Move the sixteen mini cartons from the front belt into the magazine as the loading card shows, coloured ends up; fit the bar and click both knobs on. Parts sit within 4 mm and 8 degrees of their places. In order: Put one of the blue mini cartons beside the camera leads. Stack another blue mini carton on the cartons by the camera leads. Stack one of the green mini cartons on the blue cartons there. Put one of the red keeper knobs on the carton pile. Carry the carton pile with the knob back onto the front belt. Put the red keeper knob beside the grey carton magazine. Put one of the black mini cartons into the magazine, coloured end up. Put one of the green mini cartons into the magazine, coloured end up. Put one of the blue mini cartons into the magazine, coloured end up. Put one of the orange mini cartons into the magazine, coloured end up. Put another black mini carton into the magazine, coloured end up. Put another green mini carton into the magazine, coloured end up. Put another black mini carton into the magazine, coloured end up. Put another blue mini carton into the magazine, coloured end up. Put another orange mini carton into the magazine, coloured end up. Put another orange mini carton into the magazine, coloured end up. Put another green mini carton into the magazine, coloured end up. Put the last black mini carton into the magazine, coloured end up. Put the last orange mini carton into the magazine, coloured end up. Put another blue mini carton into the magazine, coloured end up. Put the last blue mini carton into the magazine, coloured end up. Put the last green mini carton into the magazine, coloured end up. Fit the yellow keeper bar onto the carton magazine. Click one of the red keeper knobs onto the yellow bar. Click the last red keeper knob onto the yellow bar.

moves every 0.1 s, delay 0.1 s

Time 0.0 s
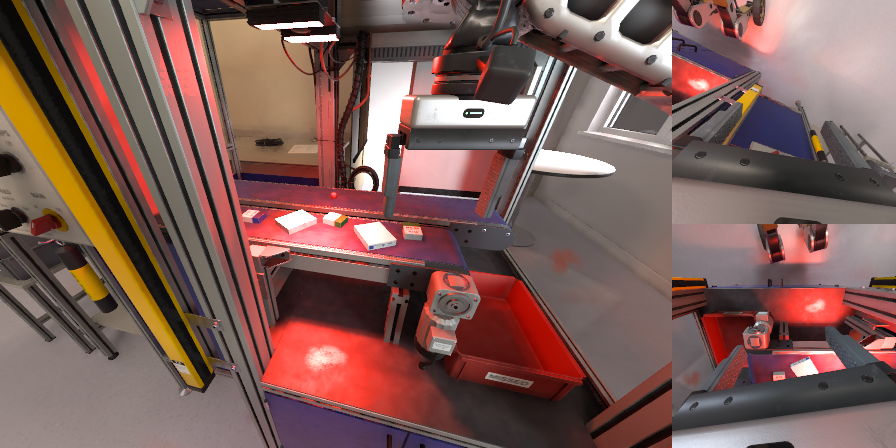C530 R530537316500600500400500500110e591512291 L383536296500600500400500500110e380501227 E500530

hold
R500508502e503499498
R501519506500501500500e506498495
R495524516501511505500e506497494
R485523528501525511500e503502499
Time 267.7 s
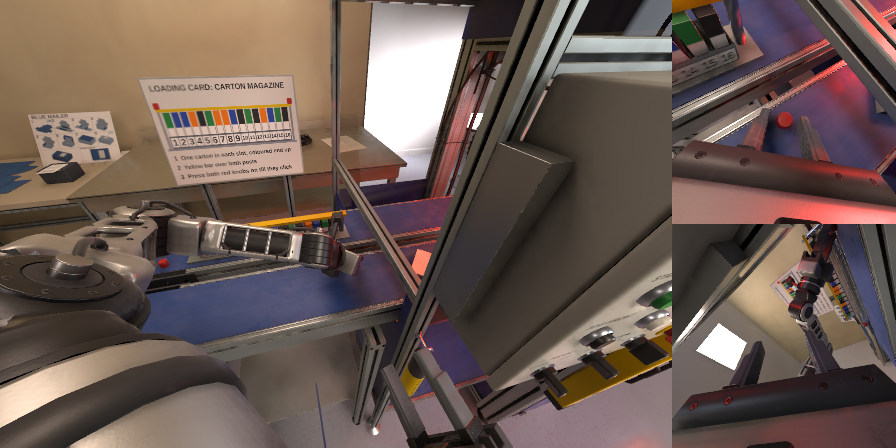C538 R520583282459474588453588504057e595591185 L508619359531577555587500452040e420564325 E536538

L500500499491493504500
L499500500496496502500
hold
L500501500500500500500
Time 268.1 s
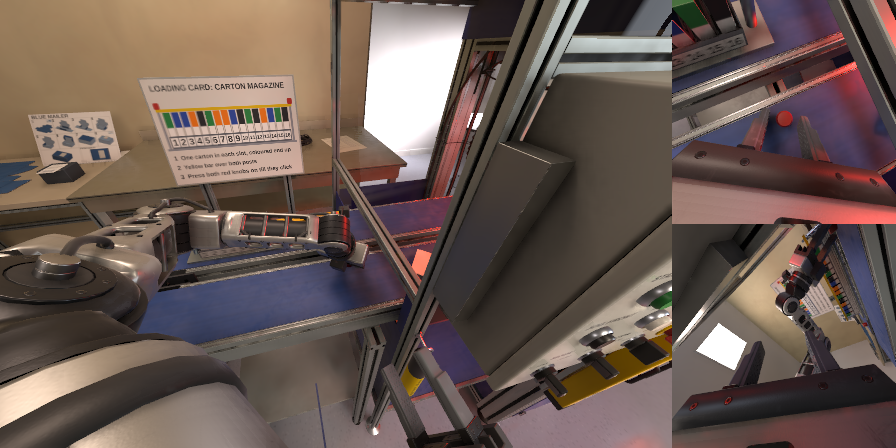C538 R520583282459474588453588504057e595591185 L508620358518587547593500463040e426566328 E536538

hold
hold
L501500502
L502500503500500500474
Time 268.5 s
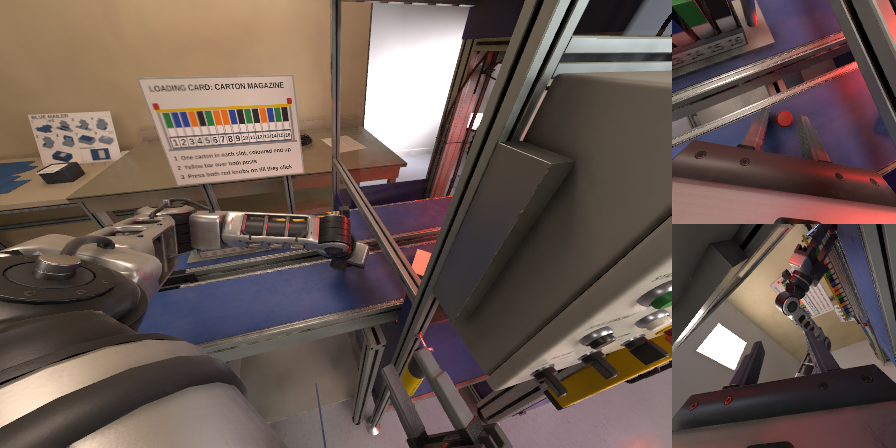C538 R520583282459474588453588504057e595591185 L508620358518587547593500463040e426566328 E536538

L502499503
hold
L500500500
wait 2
L500489500500500500490
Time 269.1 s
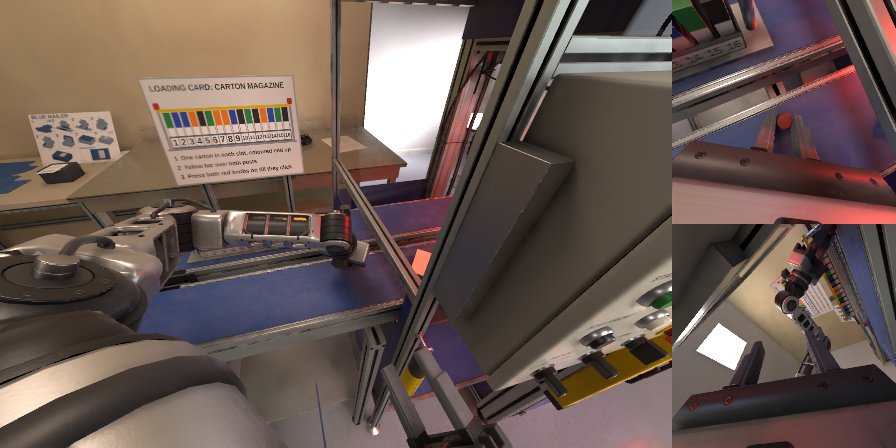C538 R520583282459474588453588504057e595591185 L509620359518587547593500463021e427566328 E536538

L499476501
L497465510
L495460522500501500500
L493462535501502501500
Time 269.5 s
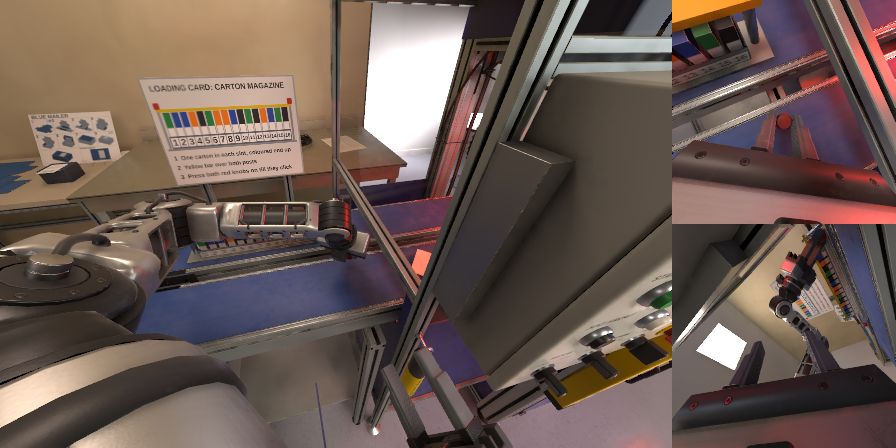C538 R520583282459474588453588504057e595591185 L508611361518586547593500463021e426562329 E536538

L492468544
L492473549
L493477550
L496486546500499499500
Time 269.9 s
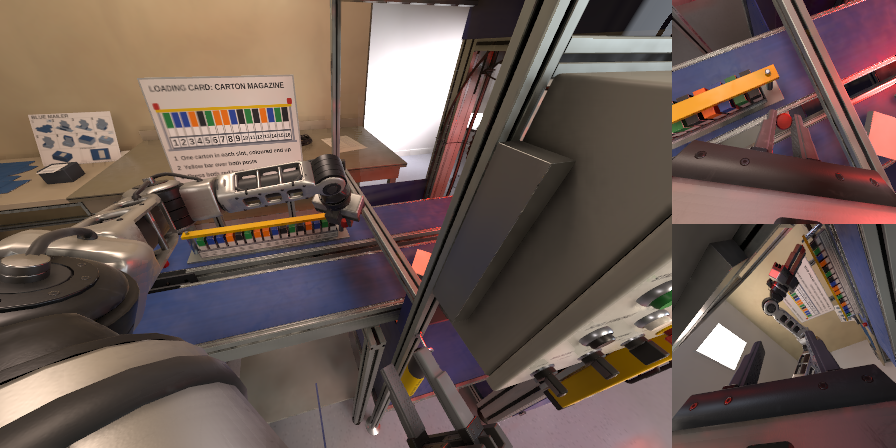C538 R520583282459474588453588504057e595591185 L505597378518586547592502461021e426556331 E536538

L498495539499498499500
L499505524500498499500
L500510508
L499510500
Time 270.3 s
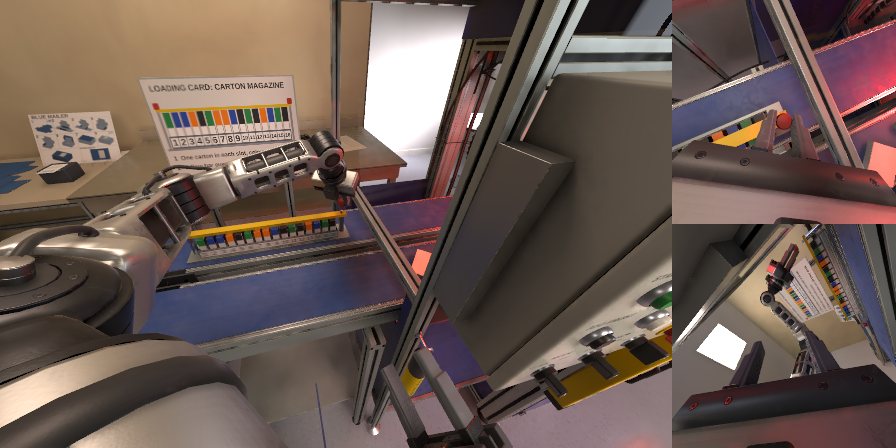C538 R520583282459474588453588504057e595591185 L503594394519587546593500463021e431555333 E536538

L500506499
L500503500
hold
hold
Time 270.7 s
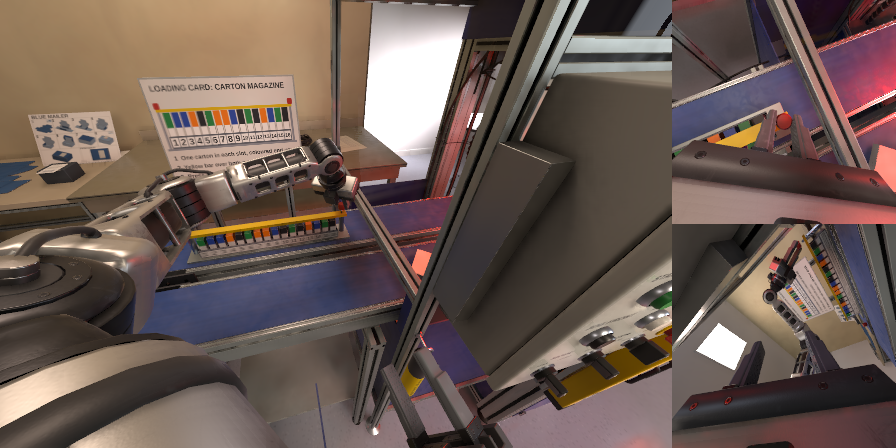C538 R520583282459474588453588504057e595591185 L503597394519586547593500463021e431556333 E536538

hold
L501503500
L501506500
L500508499
L500507500
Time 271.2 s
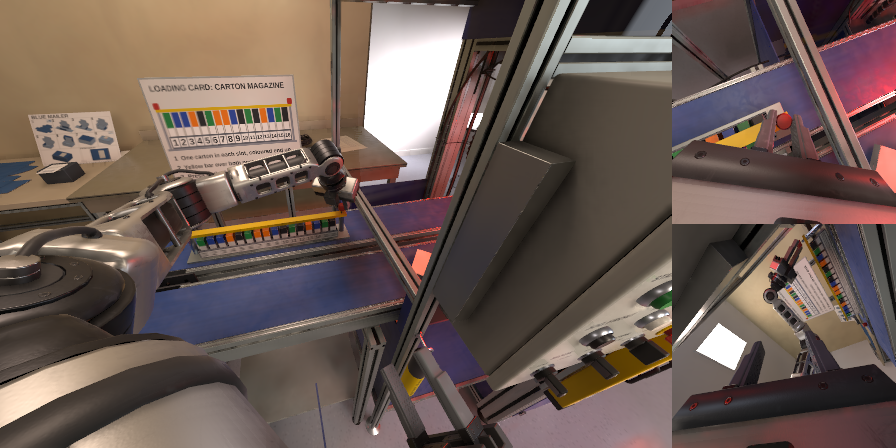C538 R520583282459474588453588504057e595591185 L504598394519586547593500463021e431557333 E536538

L500508500499500500500
L501509500
hold
L501505500
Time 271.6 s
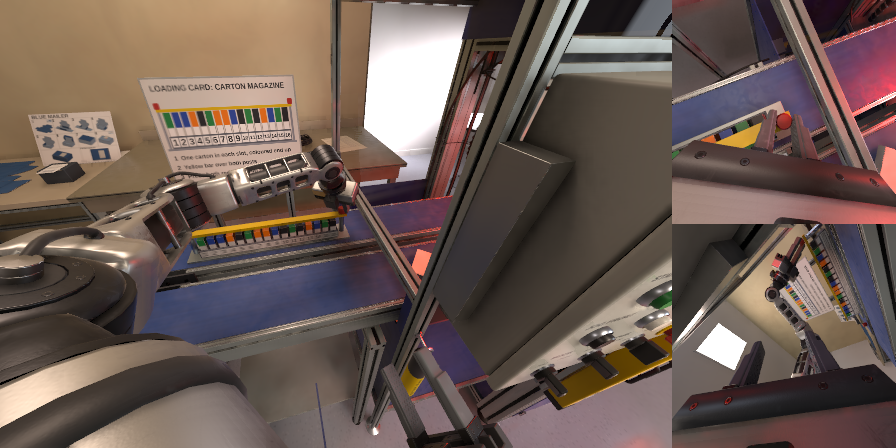C538 R520583282459474588453588504057e595591185 L503600394518587547593500463021e431557333 E536538

hold
hold
L501502500
L500499500
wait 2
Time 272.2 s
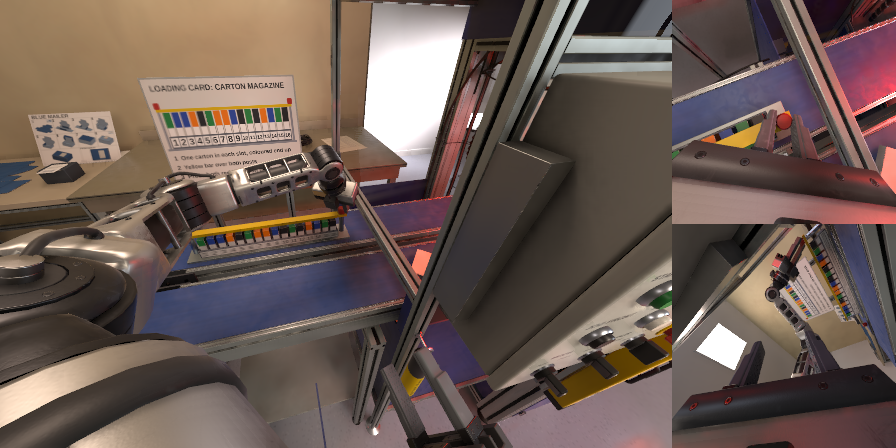C538 R520583282459474588453588504057e595591185 L503600394518587546593500463021e431557333 E536538

hold
L500498500500500500519
hold
hold
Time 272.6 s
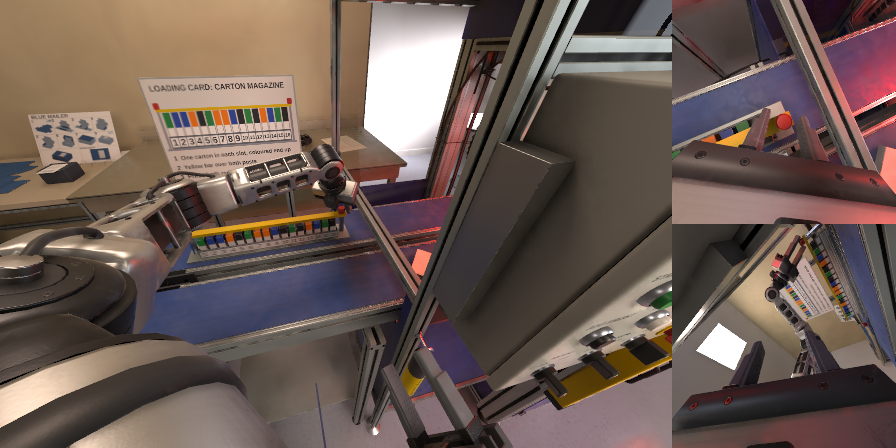C538 R520582282459474588453588504057e595591185 L503600394518587546593500463040e431557333 E536538

hold
L499493499
L497481497
L485474492500495499500
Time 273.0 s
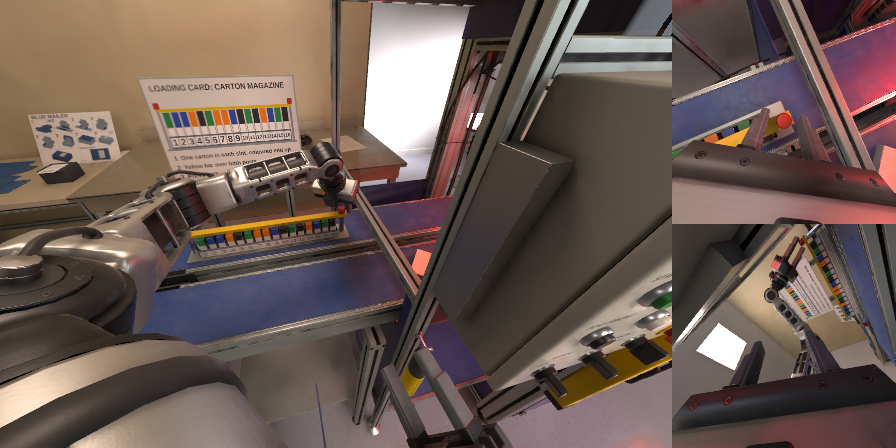C538 R520583282459474588453588504057e595591185 L503598394518587546593500463040e431557333 E536538

L464478485499489497500
L447486480498484495500
L440492478498481495500
L439495477497479495500
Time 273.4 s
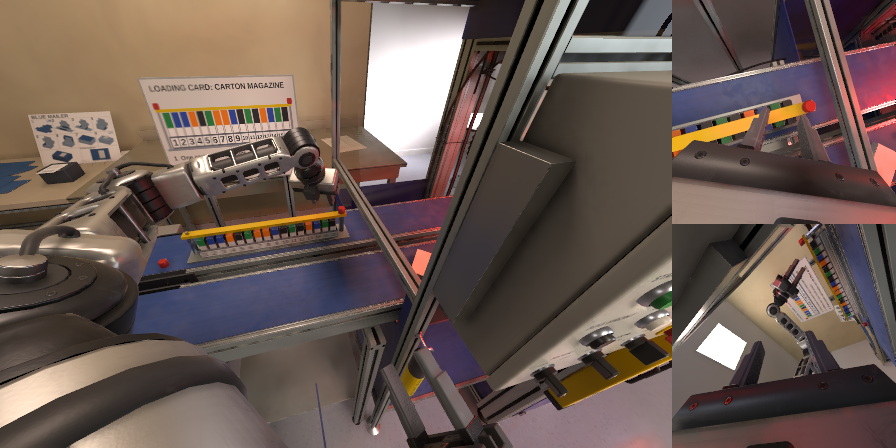C538 R520583282459474588453588504057e595590185 L487589387515586548598495480040e418551328 E536538

L439497477496478494500
L439498478496478493500
L438500478495477493500
L438501478494476492500e471462457
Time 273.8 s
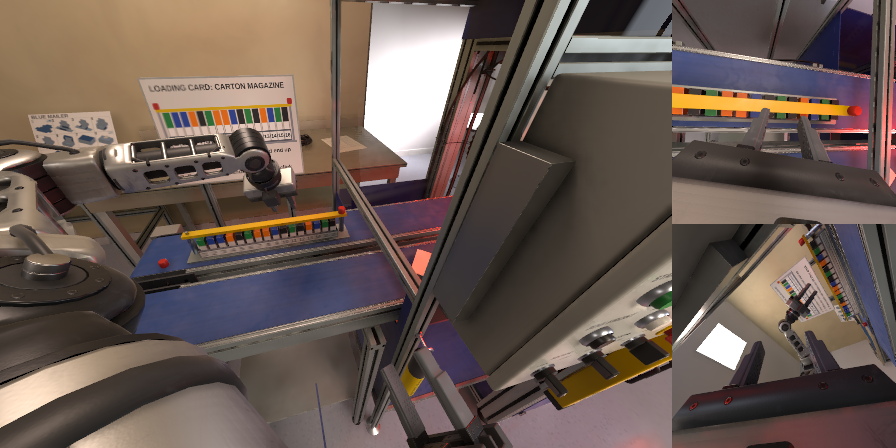C538 R520583282459474588453588504057e595591185 L461588378507588548598485512040e399538314 E536538

L438502479493476491500e477464455
L438503480492475490500e483469457
L438506481491473490500
L440507482490472489500
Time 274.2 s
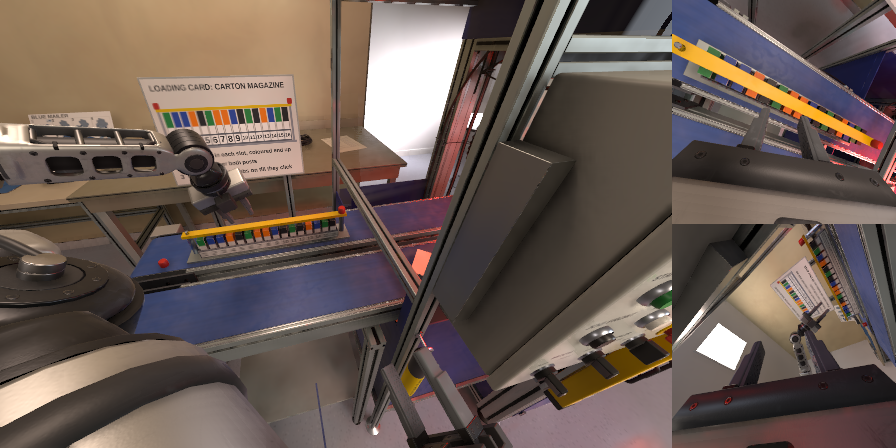C538 R520582282459474588453588504057e595591185 L434589369504592540584476548040e388522295 E536538

L440510482489471487500
L440512484488469486500
L441515486486467484500
L442519488484466482500
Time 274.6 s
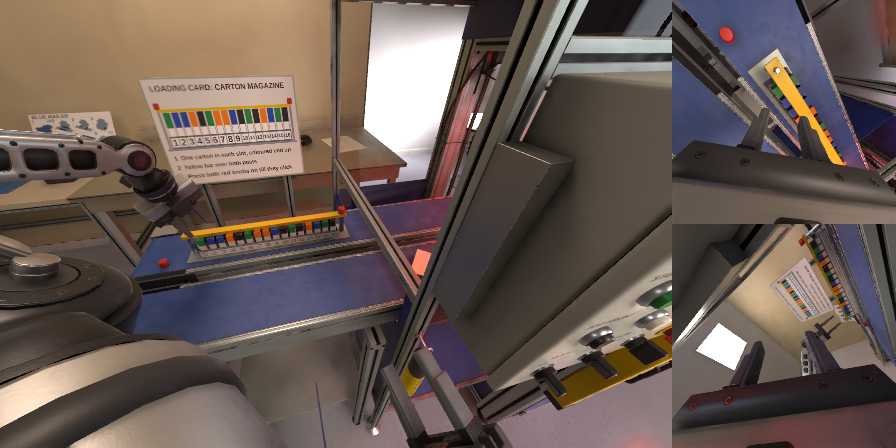C538 R520583282459474588453588504057e595591185 L409594362507596526549473583040e386516283 E536538

L444522490483464480500
L451525493483465479500
L458527496484468480500
L470526499488475484500
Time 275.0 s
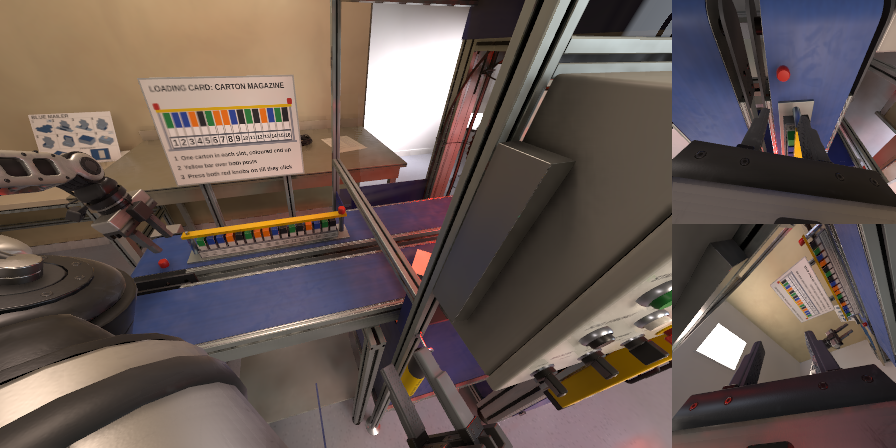C538 R520583282459474588453588504057e595591185 L386604358528595511495490599040e385522285 E536538

L484523501494487492500
L495516501498496498500
L499508500
hold
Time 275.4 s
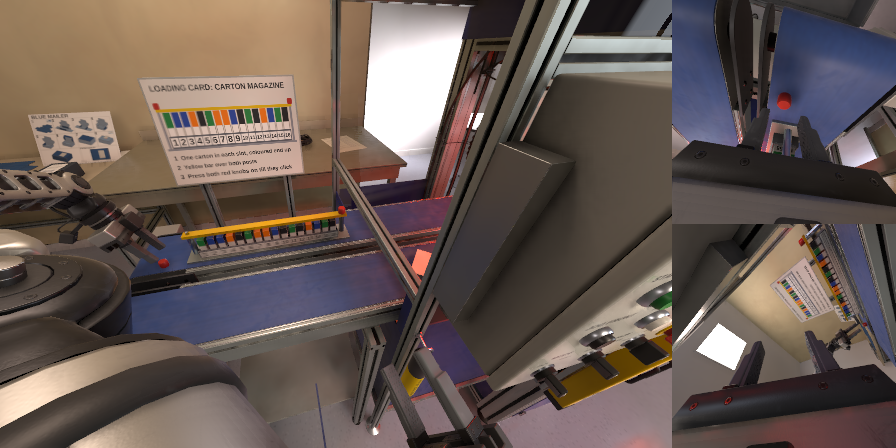C538 R520583282459474588453588504057e595590185 L380612358537593508477500597040e386530293 E536538

hold
hold
L500508500
L500516499
L500519500
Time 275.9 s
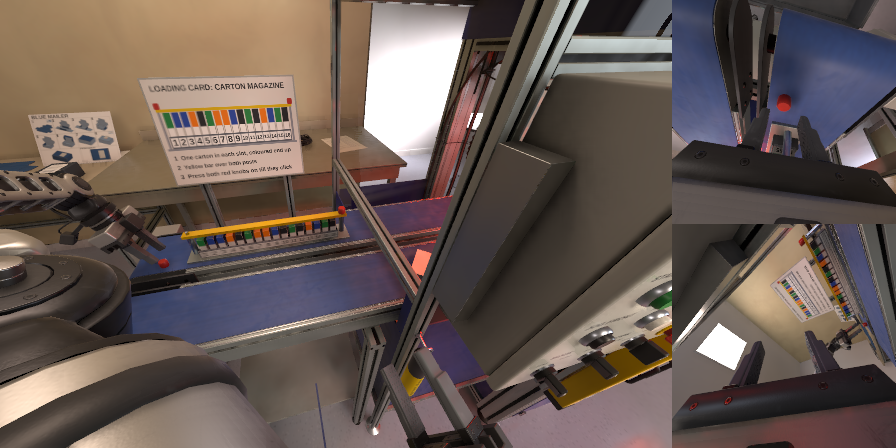C538 R520583282459474588453588504057e595591185 L380613358536593508477500597040e387531294 E536538

L499516500
L500509500
hold
hold
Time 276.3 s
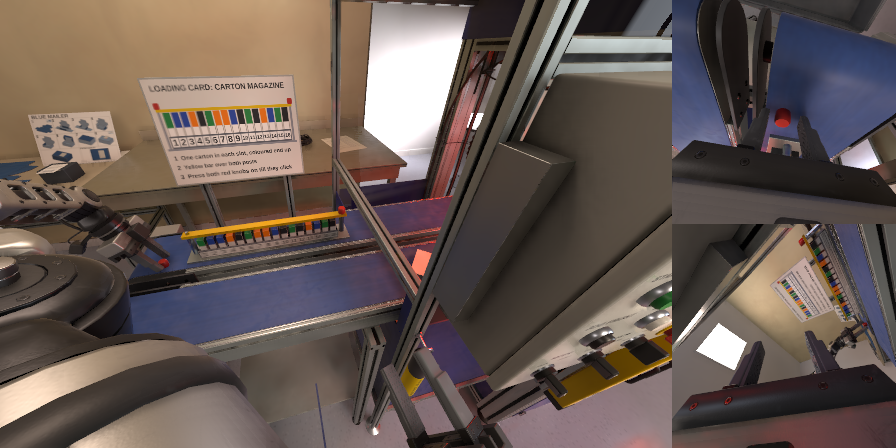C538 R520583282459474588453588504057e595591185 L380620357536593508477500597040e388533297 E536538

L499500500500500500474
hold
L500500500
hold
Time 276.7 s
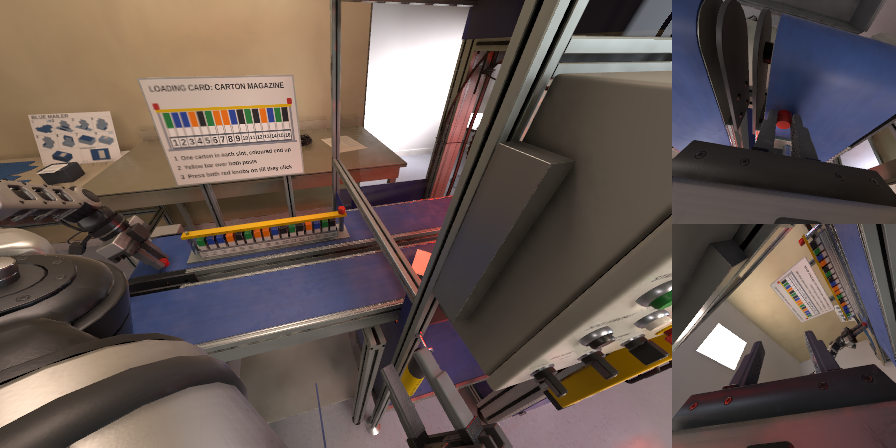C538 R520583282459474588453588504057e595591185 L380620357536593508477500597020e388533297 E536538

hold
hold
L500488500500500500490
L502475500
L508463503499501499500
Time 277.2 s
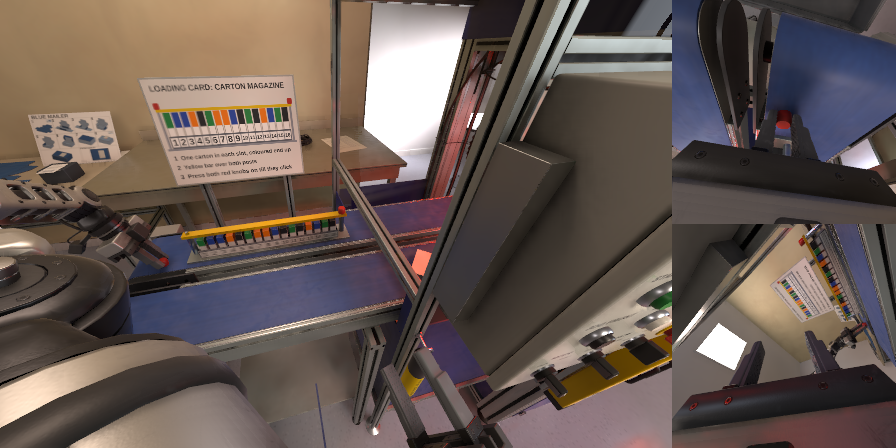C538 R520583282459474588453588504057e595591185 L380618357537593508477500597021e387533296 E536538

L517457507498503498500
L527457513498504498500
L533461518498503499500
L533473521500499500500
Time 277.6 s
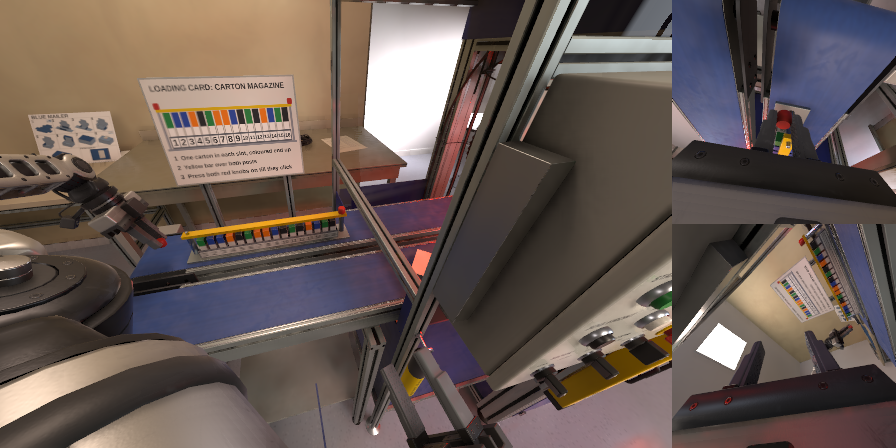C538 R520583282459474588453588504057e595591185 L387601360538592506481502598020e386528292 E536538

L529487521502496502500
L517500513503496501500
L506508505
L500509501
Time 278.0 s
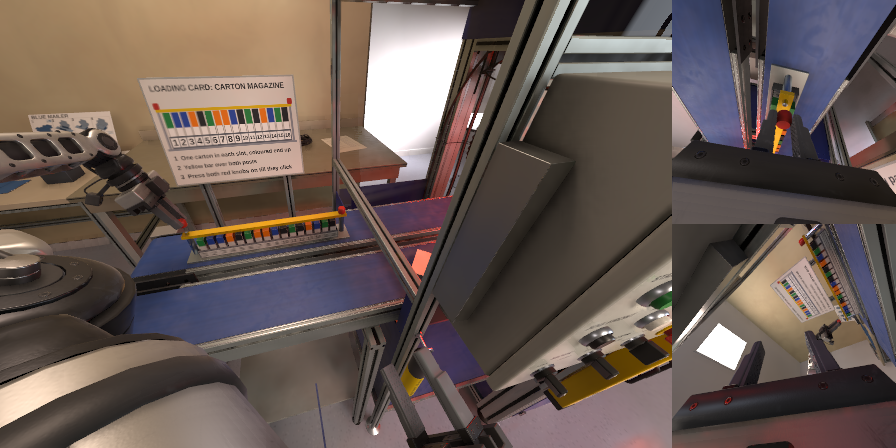C538 R520583282459474588453588504057e595591185 L398594368536593508478500597020e387527294 E536538

L500506500500500500500
hold
hold
hold
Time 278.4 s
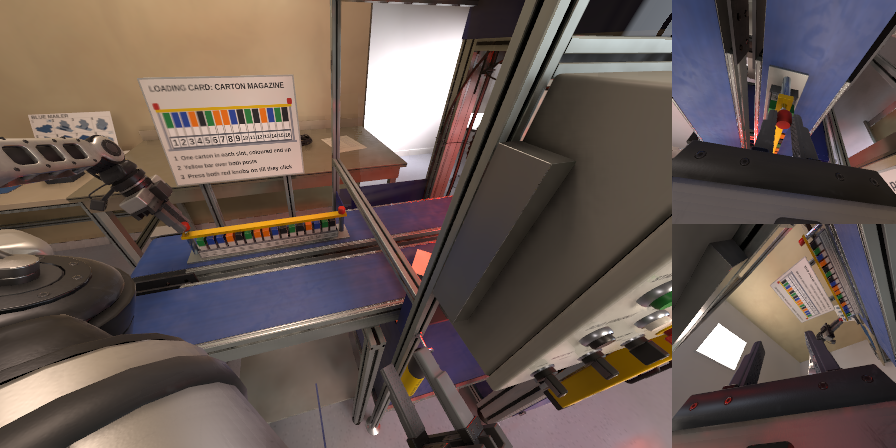C538 R520583282459474588453588504057e595591185 L398597368536593509477500597020e387527294 E536538

L499503499
L499505498
L499507498
L500508499
L500509500
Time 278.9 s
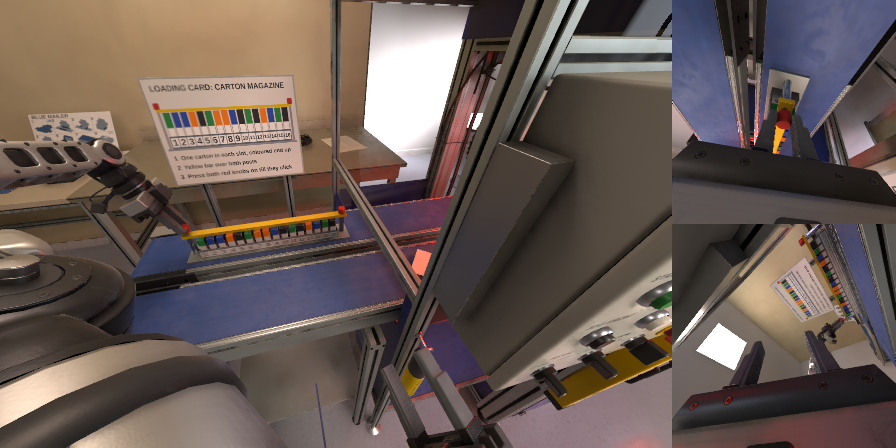C538 R520583282459474588453588504057e595591185 L398599368536593509477500597020e387527294 E536538

L500508500
L500505500
L500505500
hold
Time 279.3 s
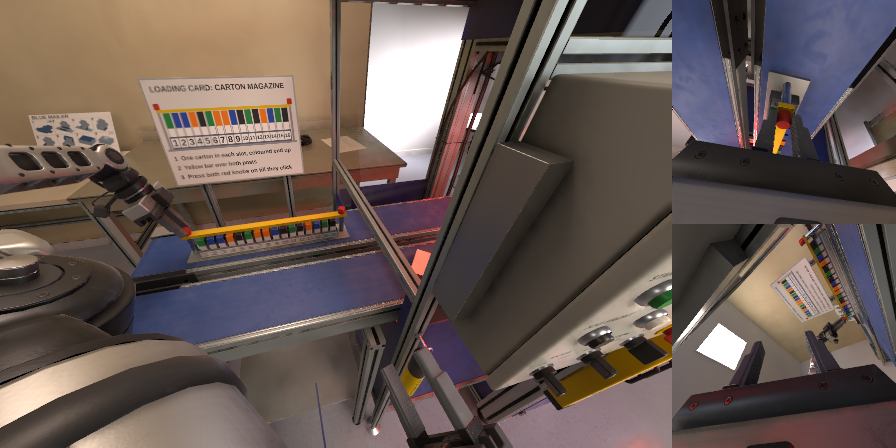C538 R520583282459474588453588504057e594591185 L398601368537593509477500597020e387528295 E536538

hold
L500502500
L500499500
hold
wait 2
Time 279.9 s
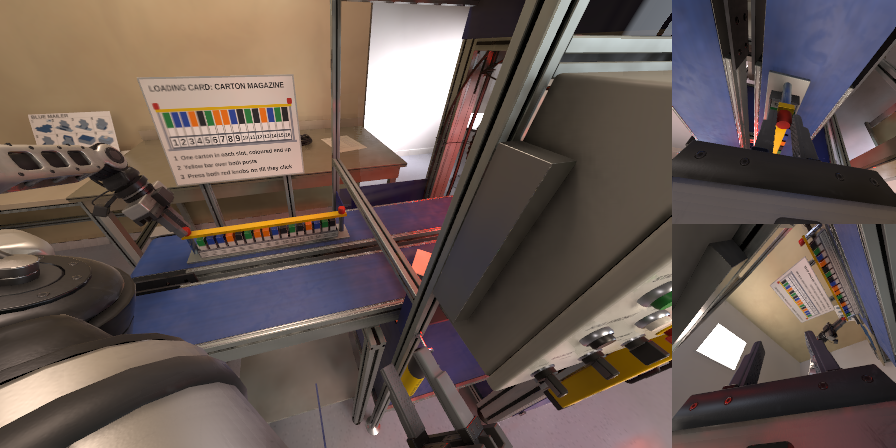C538 R520583282459474588453588504057e595591185 L398601368536593509477500597020e387528295 E536538

L500499500500500500520
hold
hold
hold
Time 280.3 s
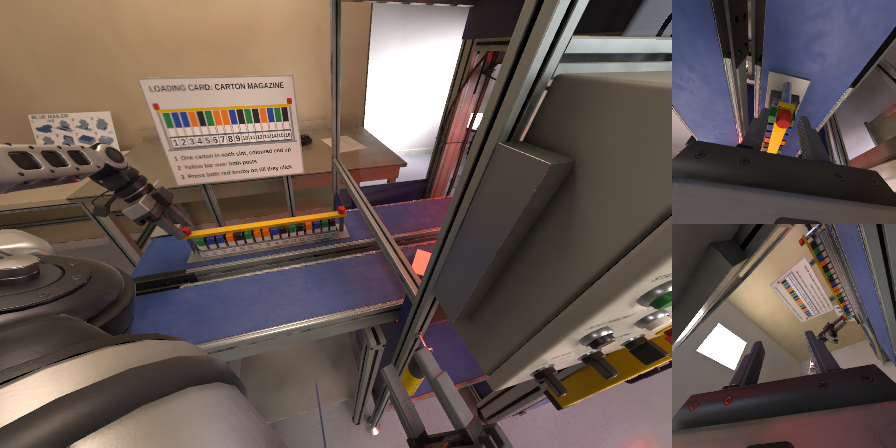C538 R520583282459474588453588504057e595591185 L398600368536593509477500597040e387528295 E536538

L499492499
L499478498
L496466491
L489461479
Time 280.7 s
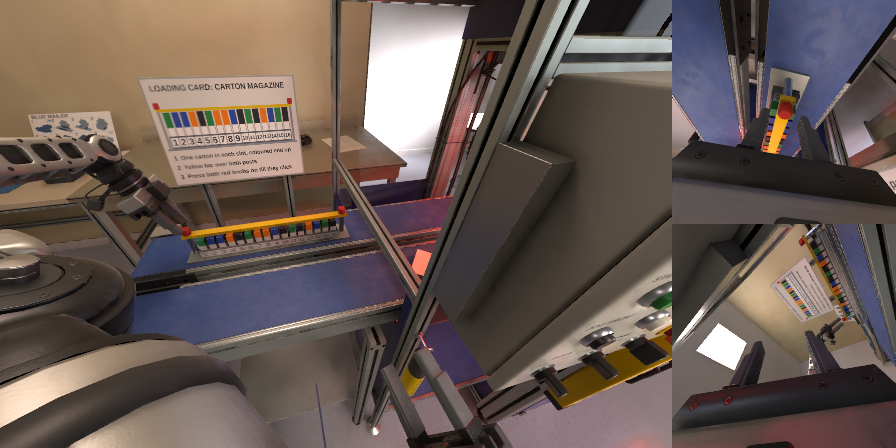C538 R520583282459474588453588504057e595591185 L398594367536593509477500597040e387527293 E536538

L483460468
L480462461
L482468464
L486477472
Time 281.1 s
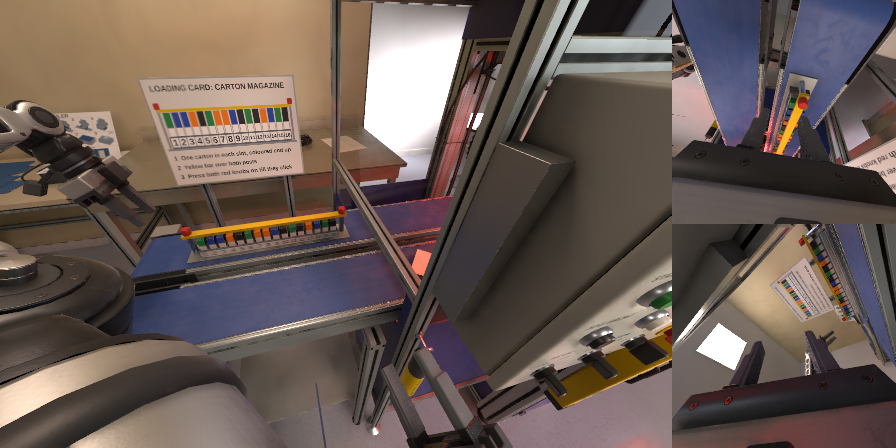C538 R520583282459474588453588504057e595591185 L390578353536593509477499597040e384520280 E536538

L492486484
L497494493
L499499499
hold
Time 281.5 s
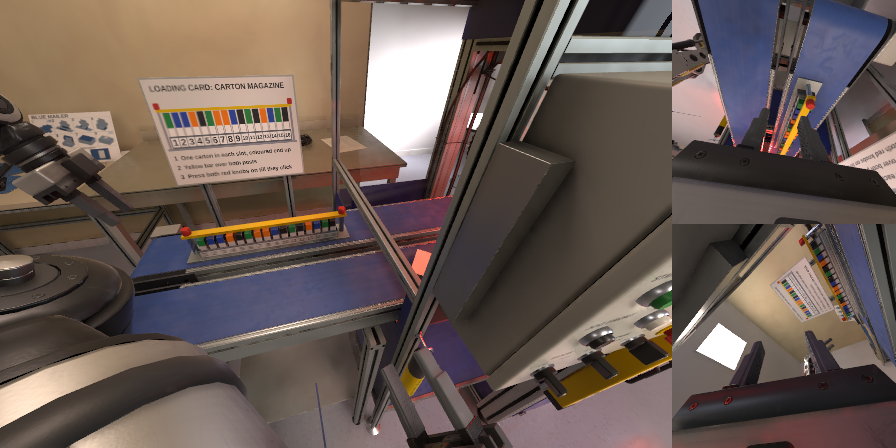C538 R520583282459474588453588504057e595591185 L387573347536593509477500597040e384517272 E536538

hold
hold
hold
hold
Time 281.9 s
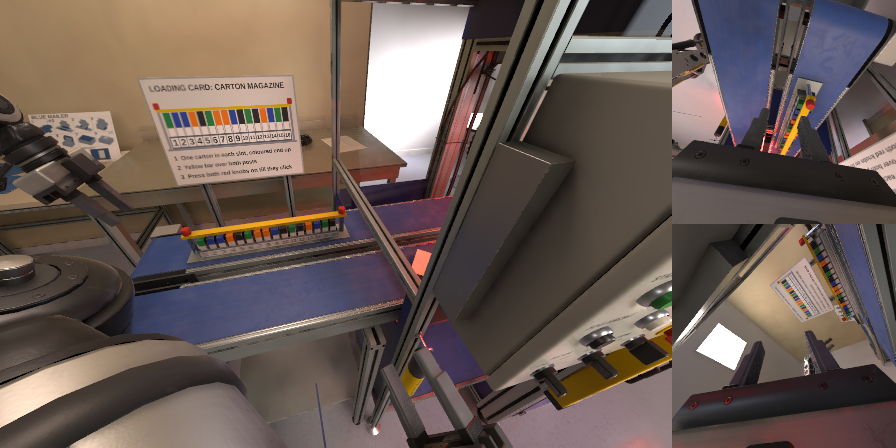C538 R520583282459474588453588504057e595591185 L387573347536593509477500597040e384517272 E536538

hold
hold
hold
hold
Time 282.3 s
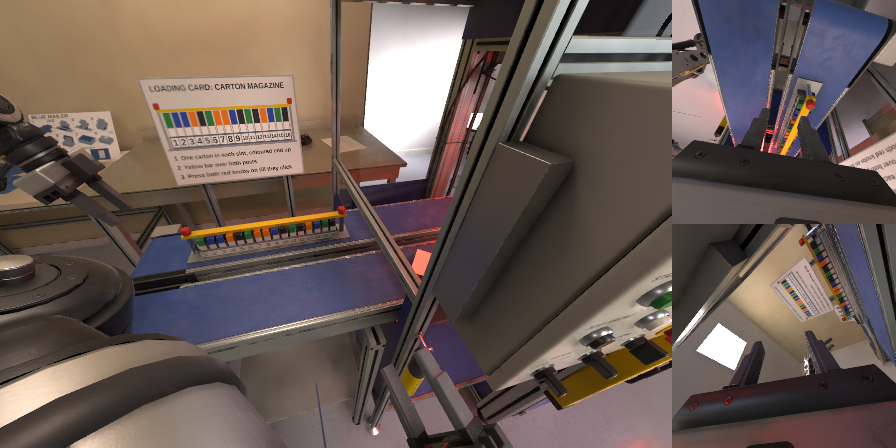C538 R520583282459474588453588504057e595591185 L387573347536593509477500597040e384517272 E536538

done
